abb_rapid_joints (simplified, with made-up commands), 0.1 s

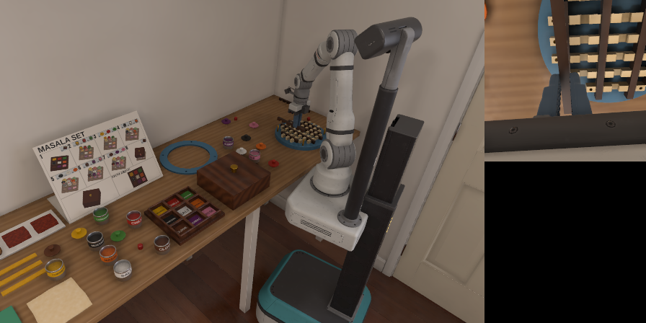R joints 43 13 126 1 41 -31, 353 -272 980, 1 1 -100, -21 -98 -1, 11. Torso joints 509. Base. Camera -234 1210 1859, 42 -70 -58, -84 -54 5
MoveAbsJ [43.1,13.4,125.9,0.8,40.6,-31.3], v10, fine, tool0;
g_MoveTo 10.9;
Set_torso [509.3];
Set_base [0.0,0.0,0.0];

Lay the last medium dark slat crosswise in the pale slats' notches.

MoveAbsJ [46.4,17.2,125.3,0.1,37.2,-31.9], v300, fine, tool0;
g_MoveTo 0.0;
